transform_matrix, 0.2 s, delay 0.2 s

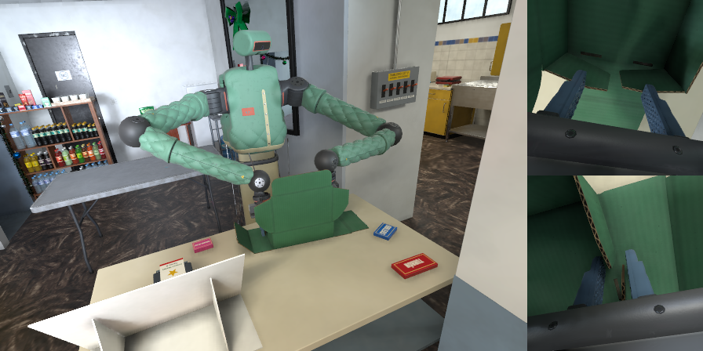R 720 -71 30, 26 3 -97, 3 -100 -2, 26. L 711 179 83, 0 0 -100, -100 0 0, 67. Base. Camera 1653 -168 676, -91 10 -39, 15 98 -10
right matrix: 0.965 0.030 0.260 0.720 0.024 -0.999 0.026 -0.071 0.260 -0.019 -0.965 0.030; gripper: 0.026
left matrix: -0.004 -1.000 -0.003 0.711 -1.000 0.004 0.001 0.179 -0.001 0.003 -1.000 0.083; gripper: 0.067
base: 0.000 0.000 0.000

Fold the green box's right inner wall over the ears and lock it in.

right matrix: 0.967 0.035 0.251 0.713 0.025 -0.999 0.041 -0.076 0.252 -0.033 -0.967 0.064
left matrix: -0.004 -1.000 -0.012 0.711 -1.000 0.004 0.007 0.175 -0.006 0.012 -1.000 0.079; gripper: 0.076
